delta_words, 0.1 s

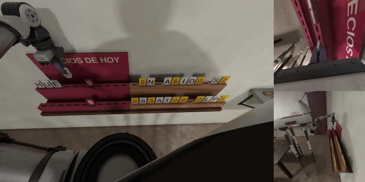R -353 334 384, 2 100 0, -2 0 100, 5. Base. Head -23 52. Camera 1429, 0 79 61, 100 0 0

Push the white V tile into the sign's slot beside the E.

R left 39 down 23 near 1 tipaway 0 close 5 B500500500 E500500
